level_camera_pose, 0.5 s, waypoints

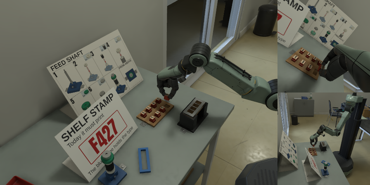R 83 669 782, -1 100 -2, -77 1 64, 4, tips 19 40 148, 22 72 149, 8 54 76, -13 51 68. Camera 749, -4 64 77, 100 7 0
R521667445499600498423501564004t500500500i500500500m500500500r500500500

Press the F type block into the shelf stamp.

R540655440497599486424506565000t501511497i501492497r499501500
